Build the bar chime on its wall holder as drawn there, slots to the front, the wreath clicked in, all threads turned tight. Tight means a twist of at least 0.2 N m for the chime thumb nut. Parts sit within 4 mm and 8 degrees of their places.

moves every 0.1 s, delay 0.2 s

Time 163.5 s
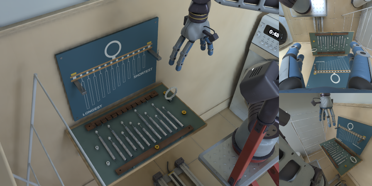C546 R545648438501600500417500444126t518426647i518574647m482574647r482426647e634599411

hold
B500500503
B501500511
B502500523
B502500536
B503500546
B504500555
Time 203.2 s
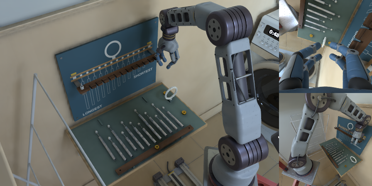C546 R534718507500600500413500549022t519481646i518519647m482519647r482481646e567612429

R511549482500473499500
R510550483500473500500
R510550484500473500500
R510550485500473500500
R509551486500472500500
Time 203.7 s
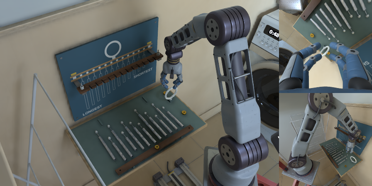C546 R540744497500600500400500501022t519481646i518519647m482519647r482481646e566615435

R509551487500472500500
R508551488500474500500
R508549489500478500500
R507545490500482499500
R504533494501489500500
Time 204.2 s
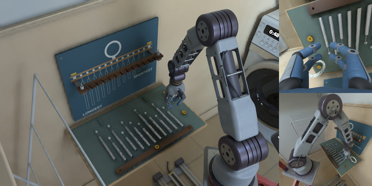C546 R544771489500600500411499454022t519481646i518519647m482519647r482481646e561627449

R501521496
R501510499500500500500
hold
hold
hold
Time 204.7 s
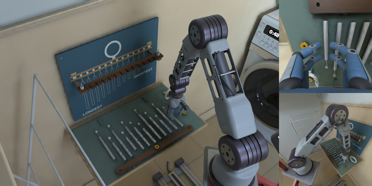C546 R546784487500600500418500442022t519481646i518519647m482519647r482481646e559633455

R500504499t500501500i500498500m500498500r500502500
R501508498t500505499i500492498m500492498r500507498
R501511497t500501500i500498500m500498500r500502500
R501512498m500501500r500499500
R500511499m500503501
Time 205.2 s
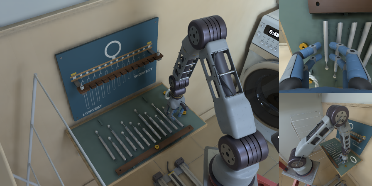C546 R546786486500600500418500442015t519484646i518515646m482515646r482485646e558635456

R500507500
Ri500501500
R500503500
hold
Ri500502501
Rt500501501i500500501m500499501r500501501
Rt500504500i500496500m500496500r500504500
R500504500
Rt500505500i500495500m500495500r500505500
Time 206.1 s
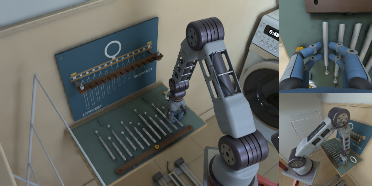C546 R546789486500600500418500442017t519483647i518516646m482516647r482483647e558637458

Rt500505500i500496500m500495500r500505500
Ri500501500r500499500
Rt500501499i500498499m500498499r500502499
Rt500504498i500493497m500493497r500507497
Rt500506497i500489496m500491496r500511496
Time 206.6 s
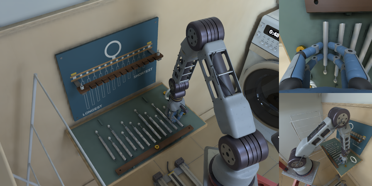C546 R546789486500600500418500442010t519488647i518514647m482512647r482486647e558637458

Ri500490497
R500503499i500491497r500509497
R501497499
R499489499501500500500
R493478502506500502500
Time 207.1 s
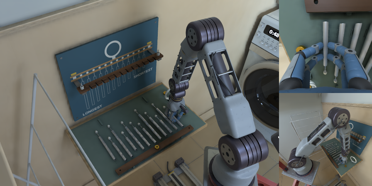C546 R546790486500600500418500443008t519488646i518512646m482511646r482487646e558637457

R486471505511499505500
R481473506517500508500
R477478507521501511500
R476481507523502512500
R475482507523502513500
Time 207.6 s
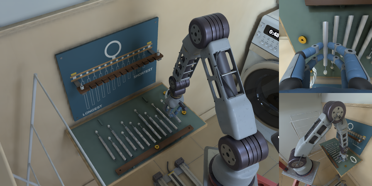C546 R540778489492598519418504443008t519488646i518512646m482511646r482487646e558627447

R475482507523502513500
R474482507523501514500
R474482507523500514500
R474482506523500514500
R474480505523500515500
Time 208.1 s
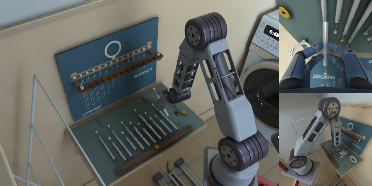C546 R526768494472577557415507448008t519488646i518512646m482511646r482487646e551627444

R474480504522500516500
R475479502522499516500
R474477500522498515500
R473471499521497515500
R471466499520496515500
